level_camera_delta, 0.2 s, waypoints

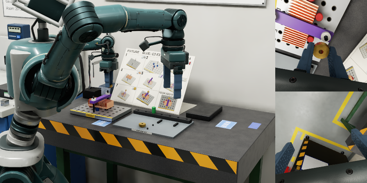R 104 336 1224, 0 100 0, -18 0 98, 110. L -138 522 1989, 0 100 0, 35 0 94, 27. Base. Camera 659, 0 27 96, 100 0 0

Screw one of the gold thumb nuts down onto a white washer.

R500500500 L492511512501499500474 B500500500
